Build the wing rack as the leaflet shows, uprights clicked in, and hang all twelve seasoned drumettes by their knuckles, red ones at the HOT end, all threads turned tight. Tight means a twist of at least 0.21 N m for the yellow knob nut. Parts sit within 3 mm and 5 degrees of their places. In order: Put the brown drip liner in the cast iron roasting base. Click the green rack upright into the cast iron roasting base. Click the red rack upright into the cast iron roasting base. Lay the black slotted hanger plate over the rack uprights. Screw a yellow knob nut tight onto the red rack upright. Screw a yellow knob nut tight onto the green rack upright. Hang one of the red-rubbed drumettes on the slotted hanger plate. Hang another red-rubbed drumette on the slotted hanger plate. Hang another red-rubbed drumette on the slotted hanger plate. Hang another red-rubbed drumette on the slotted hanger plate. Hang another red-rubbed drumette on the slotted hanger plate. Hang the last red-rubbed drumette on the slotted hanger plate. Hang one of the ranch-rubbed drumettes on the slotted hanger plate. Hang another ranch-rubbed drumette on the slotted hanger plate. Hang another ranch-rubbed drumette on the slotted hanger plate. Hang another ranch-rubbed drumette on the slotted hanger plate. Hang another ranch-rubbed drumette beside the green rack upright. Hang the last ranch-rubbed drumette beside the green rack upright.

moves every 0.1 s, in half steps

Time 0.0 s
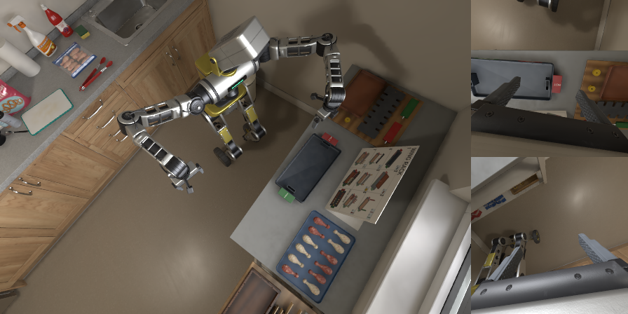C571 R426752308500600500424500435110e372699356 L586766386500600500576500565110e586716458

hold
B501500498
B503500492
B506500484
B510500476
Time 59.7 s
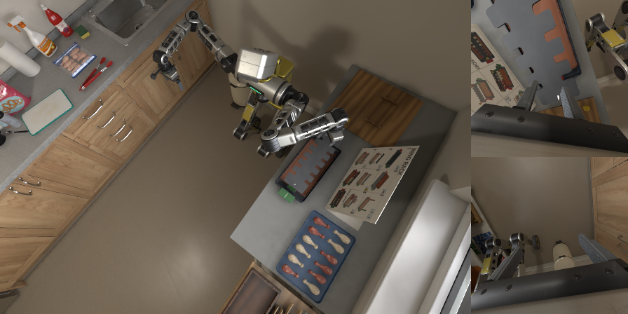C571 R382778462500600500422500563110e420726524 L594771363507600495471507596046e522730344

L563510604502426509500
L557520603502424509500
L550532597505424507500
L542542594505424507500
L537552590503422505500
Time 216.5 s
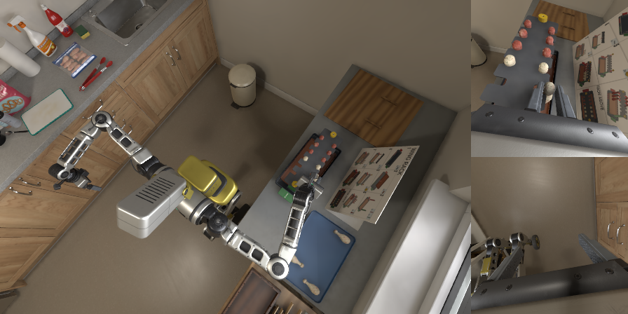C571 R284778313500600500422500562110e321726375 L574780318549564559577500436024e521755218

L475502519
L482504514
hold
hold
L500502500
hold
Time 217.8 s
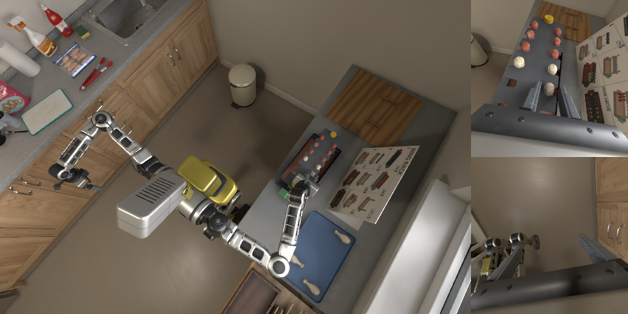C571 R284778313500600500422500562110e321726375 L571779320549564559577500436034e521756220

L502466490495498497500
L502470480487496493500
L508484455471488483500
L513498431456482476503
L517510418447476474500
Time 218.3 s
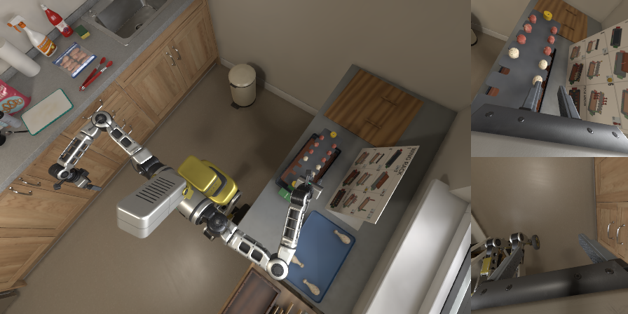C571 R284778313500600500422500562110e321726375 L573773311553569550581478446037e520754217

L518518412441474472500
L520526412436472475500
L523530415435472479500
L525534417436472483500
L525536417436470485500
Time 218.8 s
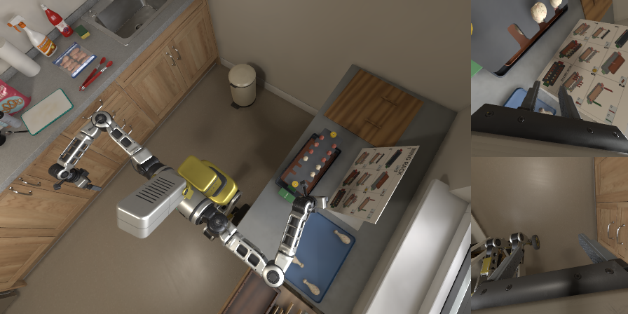C571 R284778313500600500422500562110e321726375 L579780287559578521580441493037e516752211

L526538420435470489500
L530540423434470493500
L533540425433470499500
L536542430434470503500
L541544437433472505500
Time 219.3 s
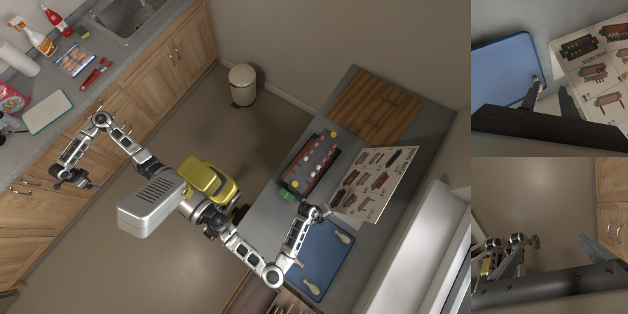C571 R284778313500600500422500562110e321726375 L587791267561578490571451551037e515752211

L546542443435474508500
L546542449438474513500
L545538455443478516500
L534528467458484513500
L521518480474490508500
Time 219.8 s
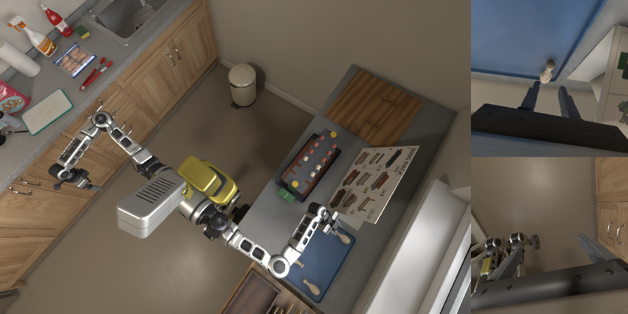C571 R284778313500600500422500562110e321726375 L599802253558572462559495581037e521757218

L510508492487496503500
hold
hold
hold
L500514500
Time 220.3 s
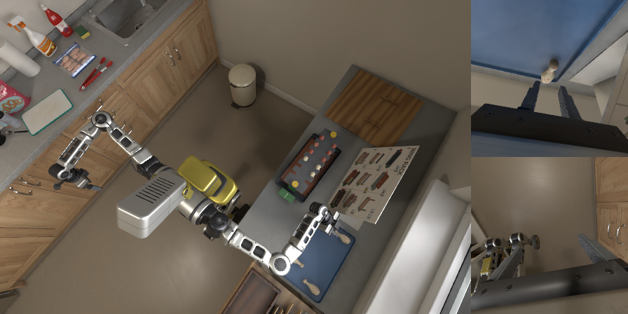C571 R284778313500600500422500562110e321726375 L600803252558571459558500582037e522758220

L500530500
L502548502
L502556502
L500546502
L498530500
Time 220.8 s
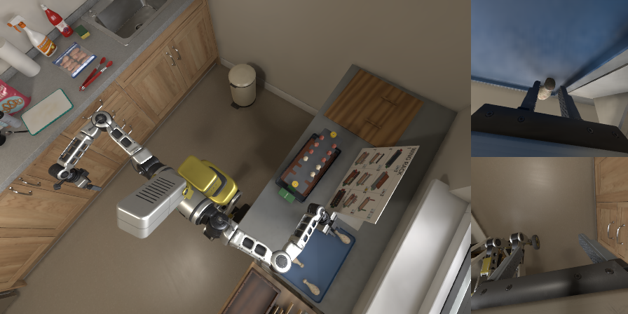C571 R284778313500600500422500562110e321726375 L600815253558571459558500582037e522760221

L498514498
L500506498502502500495
L498500498
L498500500500502500500
L498500498500504500500
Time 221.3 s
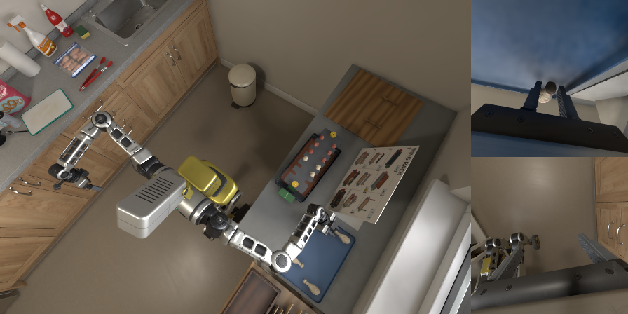C571 R284778313500600500422500562110e321726375 L600816252557571458559500581032e522760222

L498500498
hold
hold
L500500500500500500468
hold
hold
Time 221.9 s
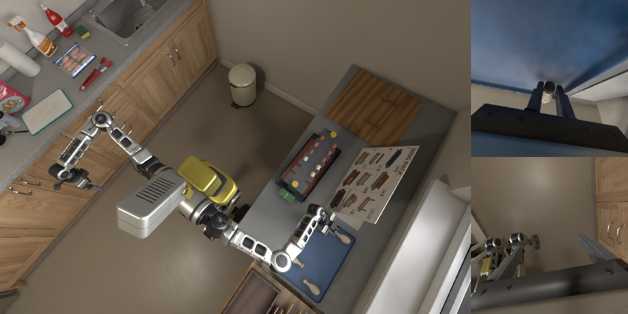C571 R284778313500600500422500562110e321726375 L600816252557571458560500580024e522760222

hold
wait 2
L500484500
L498466502
L493452505502500498500
L486446509507502497500
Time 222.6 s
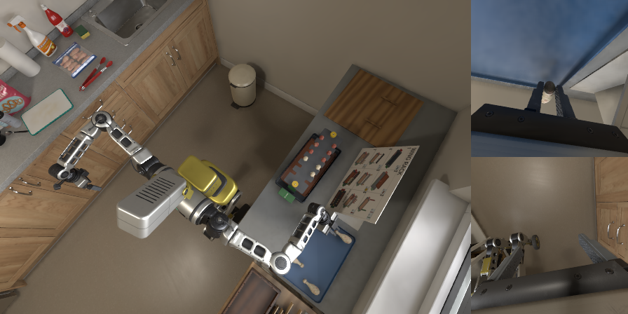C571 R284778313500600500422500562110e321726375 L599808252557571459560498580024e522759220

L459450528515508497500
L429458550528512494500
L412468562534516493500
L403474566540518495500
L400478570542518497500
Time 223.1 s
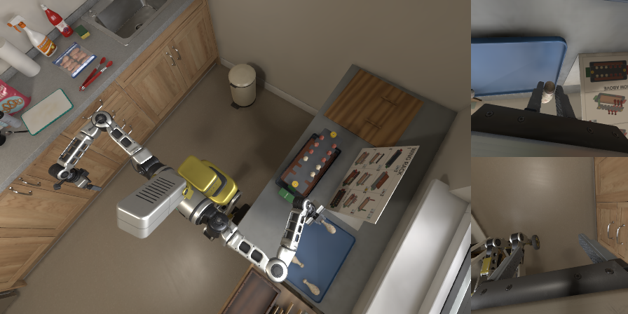C571 R284778313500600500422500562110e321726375 L577799267556578474569473567024e519755215

L398480571541520499500
L397480573541522501500
L399480574542522503500
L401480574542524505500
L401480576544524506500
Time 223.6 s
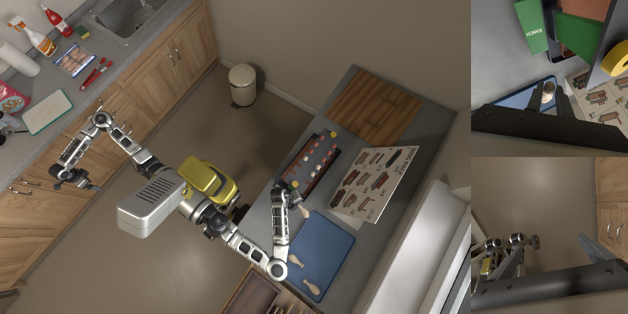C571 R284778313500600500422500562110e321726375 L550793286552586495580454537024e520755217

L400480578546526506500
L404480579547530509500
L417478588553532512500
L433478596557536511500e530524566
L464478596559536511500
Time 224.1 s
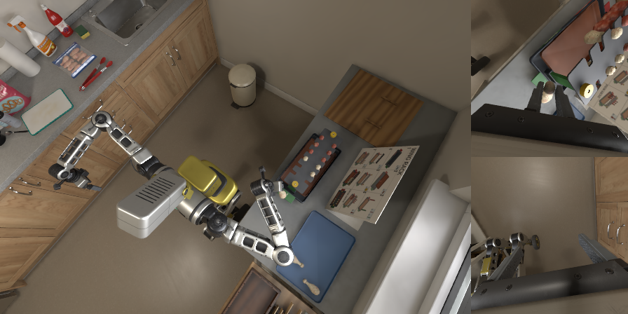C571 R284778313500600500422500562110e321726375 L528787309547585522588455488024e527758230

L496480591559536511500
L532478587561536512500
L560478587563534512500
L578480581562530514500
L583480570557526513500
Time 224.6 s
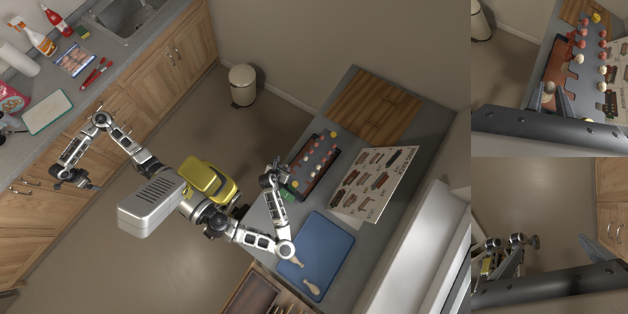C571 R284778313500600500422500562110e321726375 L541781332548571552581486443024e528763236

L567484550541520509500
L544490531525512506500
L522494513
L507498504
L502500500502500498500
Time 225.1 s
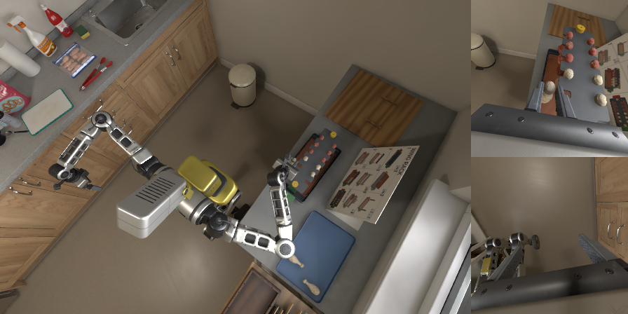C571 R284778313500600500422500562110e321726375 L549779338550564559577499436024e528764237

hold
L500500498500500500500
L500500500
L502500500
L508500492
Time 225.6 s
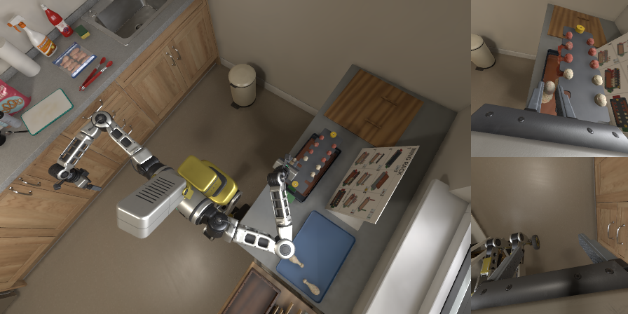C571 R284778313500600500422500562110e321726375 L549779338550563559577499436024e528764236

L516500483
L526500477500498502500
L530500476
L525502479
L516504485
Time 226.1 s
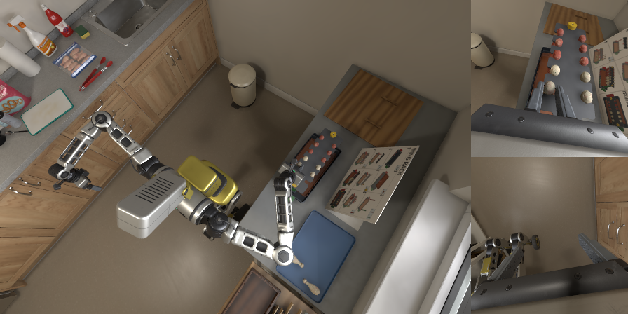C571 R284778313500600500422500562110e321726375 L556780332549564559577500437024e526762230

L508504494
L502502498
hold
hold
L500500500500500500510
hold
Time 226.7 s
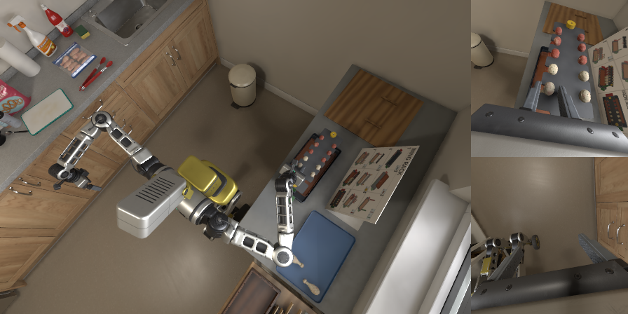C571 R284778313500600500422500562110e321726375 L556780332549564559577500437034e526761229

hold
hold
L500492500
L500478500
L501468494502502502500
L502466484503504507500
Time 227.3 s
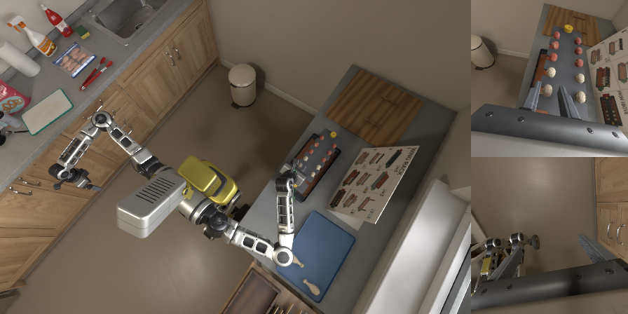C571 R284778313500600500422500562110e321726375 L556775331548564559577501436034e526761229

L503474460504508519500
L507486426506514538500
L509498397507520551503
L508506383508524555500
L507512380506524557500
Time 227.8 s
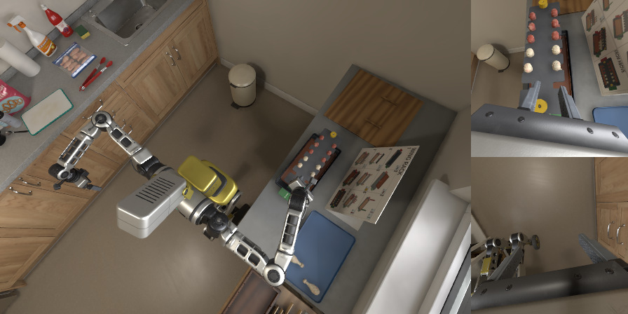C571 R284778313500600500422500562110e321726375 L558774307530577557558533425037e517752213

L505518380503526558500e444458440
L502524382499526557500e452462456
L500530383497526557500
L497534385495526556500
L495534384492526554500
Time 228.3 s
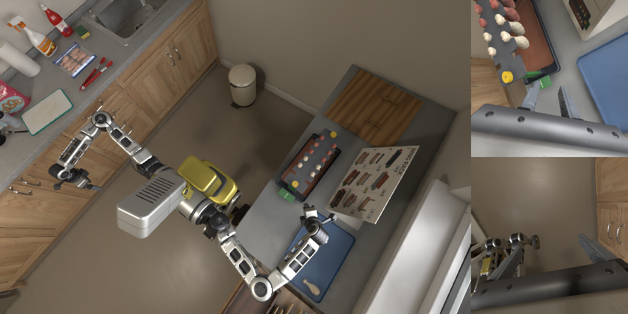C571 R284778313500600500422500562110e321726375 L559781274499586552514551415037e504743201

L493536384489526551500
L493540386487526550500
L493542386485526548500
L491542387484524545500
L489542387480524545500
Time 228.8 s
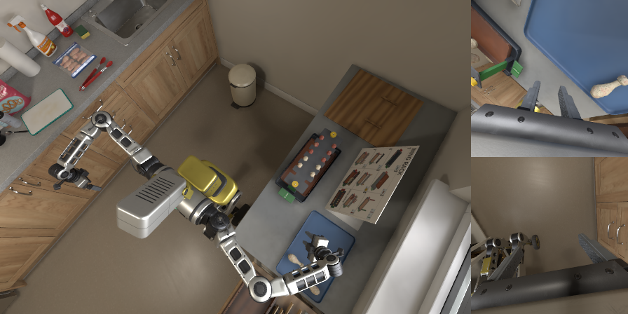C571 R284778313500600500422500562110e321726375 L557792243472585544471536411037e502741200

L487542386478526544500
L486542390476526542500
L487540395475524537500
L491534414479518530500
L493524441483512521500
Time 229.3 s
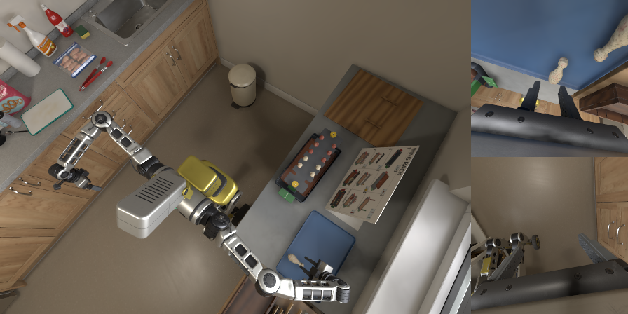C571 R284778313500600500422500562110e321726375 L554801218454580537446507416037e509744205

L495514468489506512500
L499506487495502505500
hold
hold
hold
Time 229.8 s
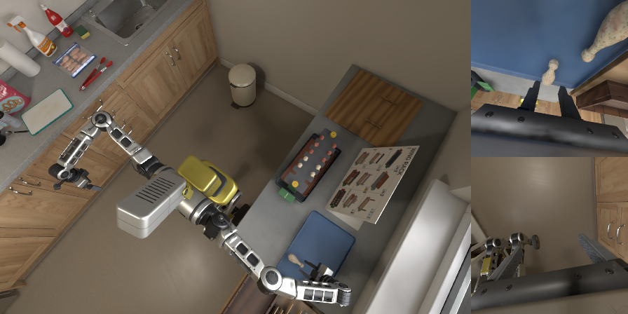C571 R284778313500600500422500562110e321726375 L554802213450580535443500418037e511746206

L505514497497502497500
L507530495495506495500
L505550497495506495500
L502560498
L502550500
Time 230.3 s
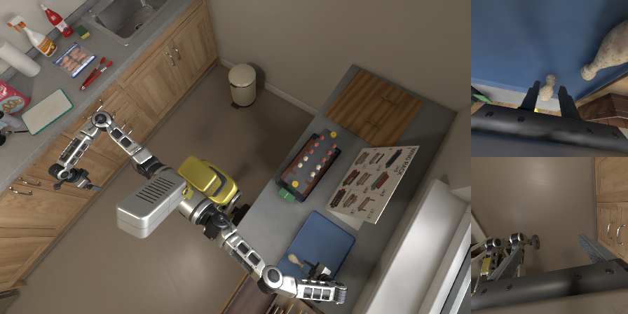C571 R284778313500600500422500562110e321726375 L555813213453582534441499419037e512748207

L502534498
L500516498
hold
hold
L500500500500500500463
L500500500
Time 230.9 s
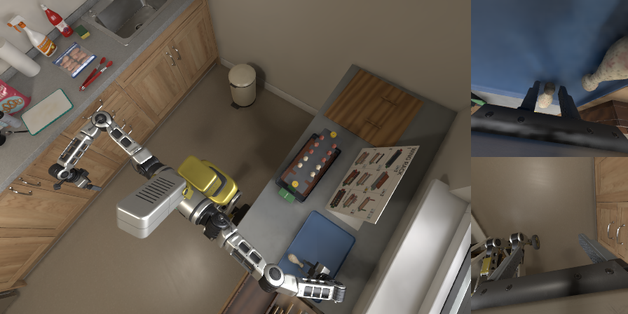C571 R284778313500600500422500562110e321726375 L555817213454582534441499419036e513749208

hold
hold
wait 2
L500482500
L500462502500500498500
L500446508503498495500
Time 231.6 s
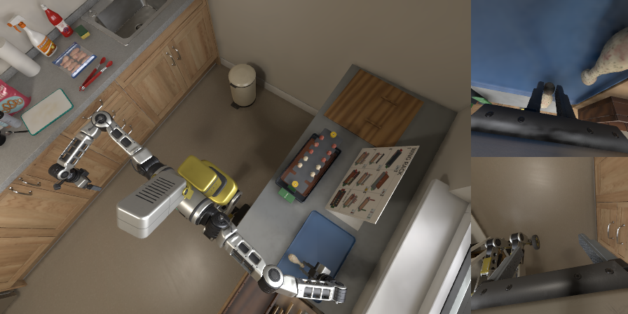C571 R284778313500600500422500562110e321726375 L555813213454582533441500419024e511748207

L503440523508494490500
L512446558518484475500
L516456592528474459500
L520462613531468445500
L520466619530466439500
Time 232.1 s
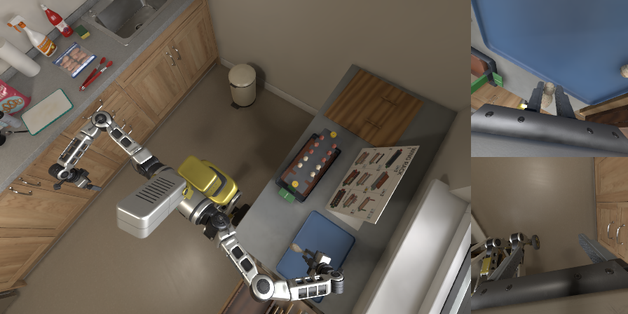C571 R284778313500600500422500562110e321726375 L558799231472587542461530413024e502740200

L522468622527464436500
L522468622521464435500
L522470622517464432500
L522470620513464431500
L523470618508466430500
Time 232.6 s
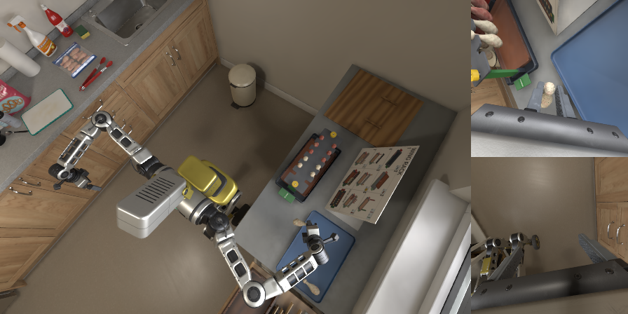C571 R284778313500600500422500562110e321726375 L563791263509583554518552417024e497741196

L523470618504468429500
L523468614500468428500
L522470612497468430500
L521472607493470431500
L519476599492476437500
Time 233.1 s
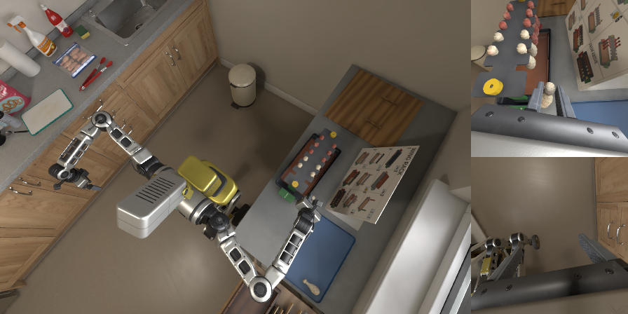C571 R284778313500600500422500562110e321726375 L569783294542567561568521430024e504743201

L514480575495482452500
L508486547495488468500
L503494521498494483500
hold
L502500500
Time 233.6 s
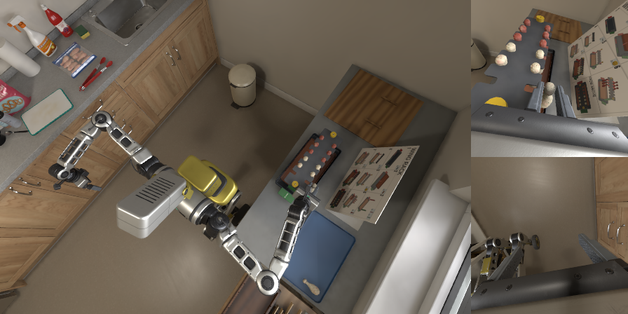C571 R284778313500600500422500562110e321726375 L571780305553556564577499437024e510746205

hold
L500500502
L490500506
L481500512498502502500
L475500521
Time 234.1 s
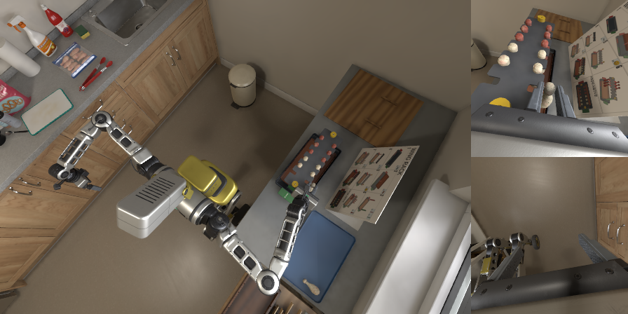C571 R284778313500600500422500562110e321726375 L569780306553557563577500436024e510747206

L472502524
L475504521
L483504513
L490502508
hold
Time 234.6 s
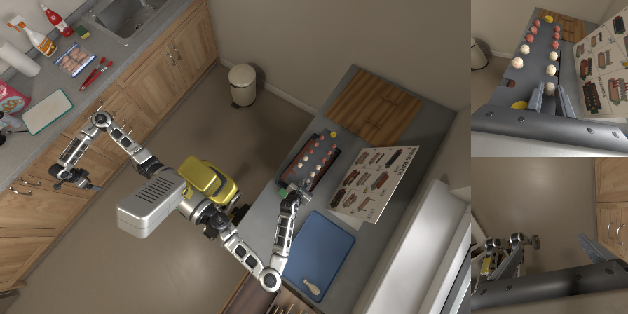C571 R284778313500600500422500562110e321726375 L563780311553557563577499436024e512749208

L500500500
hold
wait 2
L500500500500500500510
hold
hold
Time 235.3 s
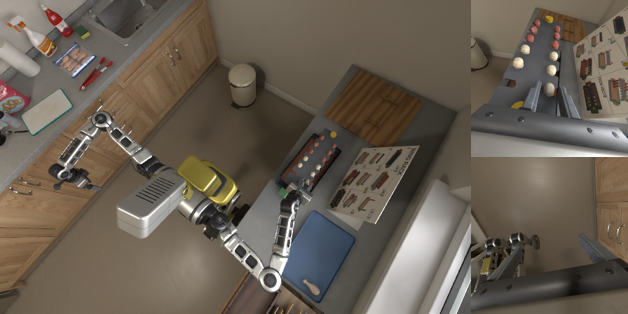C571 R284778313500600500422500562110e321726375 L563780311553557563577499436034e512749208

hold
L500492500
L500476500
L502464492496498499500
L501462476487496495500
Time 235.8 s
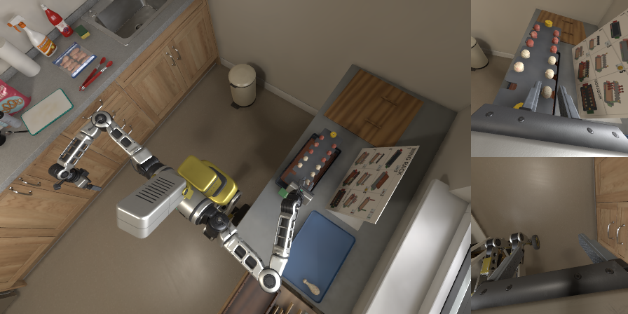C571 R284778313500600500422500562110e321726375 L563775310553558562577497437034e512748207

L502470445469492491500
L504482409450486487500
L506492382438478484503
L502504373432474485500
L497514370431470487500
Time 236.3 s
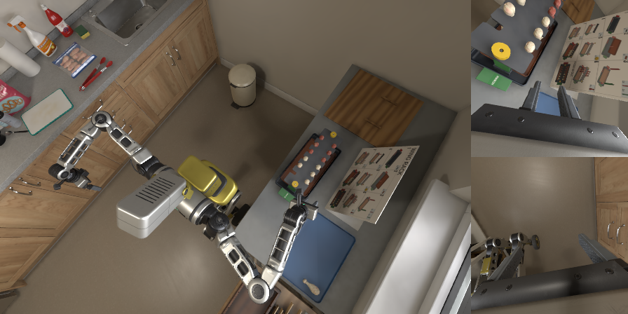C571 R284778313500600500422500562110e321726375 L564772282553576536583459463034e503742200

L495524370433466487500
L492530371435466489500
L490536373436466492500
L489540375438466494500
L489542377439466497500
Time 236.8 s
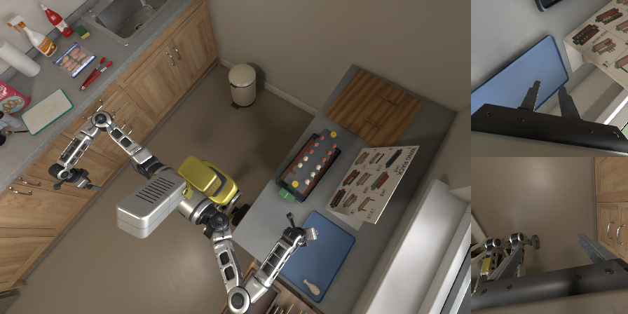C571 R284778313500600500422500562110e321726375 L562781247554584505582446520037e485733192

L489544377441468499500
L489546378440472501500
L487548378440476503500
L488550380439478505500
L488550382443480508500
